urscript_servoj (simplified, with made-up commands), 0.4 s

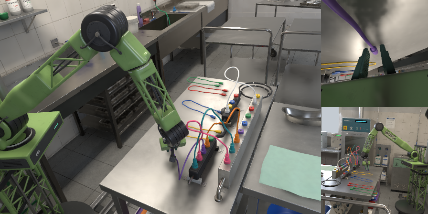R joints 7 53 109 48 43 -154, 787 32 6, -14 52 -84, -97 -25 0, 28. Torso joints 774. Base. Camera 887 -882 829, -11 84 -53, 99 6 -12
servoj([0.1244, 0.9252, 1.9008, 0.8399, 0.7419, -2.6957])
rq_move(185)
set_torso([0.774])
set_base([0.000, 0.000, 0.0000])

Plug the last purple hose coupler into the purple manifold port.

servoj([0.1256, 0.9244, 1.9001, 0.8374, 0.7435, -2.6939])
rq_move(252)
set_base([0.000, 0.000, 0.0001])
